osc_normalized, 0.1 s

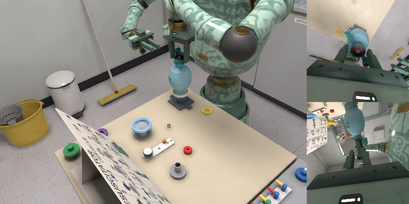R 336 -113 210, 0 100 -2, -100 0 1, 22. L 333 49 225, -1 0 -100, 19 -98 0, 56. Base. Camera 881 707 712, -41 -66 -63, -80 59 -10

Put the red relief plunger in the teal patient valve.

[0.000, 0.000, 0.000, 0.000, 0.000, 0.000, 0.60, 0.000, 0.000, 0.000, 0.000, 0.000, 0.000, 0.04, 0.000, 0.000, 0.000]
